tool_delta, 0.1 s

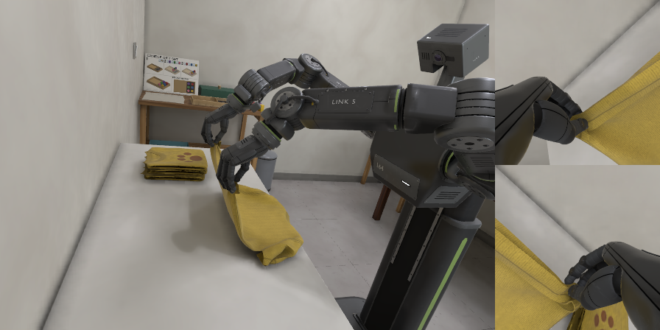R -56 282 842, 1 100 0, -97 1 -24, 0, tips 12 38 102, 22 46 104, 4 50 105, -10 43 102, -24 45 92. L 10 282 579, 1 100 0, 97 -1 24, 0, tips 14 -39 102, 15 -51 106, 3 -45 104, -10 -43 102, -24 -44 92. Base. Camera 472, 6 37 93, 99 -15 0

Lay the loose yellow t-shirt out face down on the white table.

R500522522499500500500t505523486i495487494m500490496r500500500l500500500 L500478522501500500500t503476486i502519492m500505497r500500500l500500500 B500500500
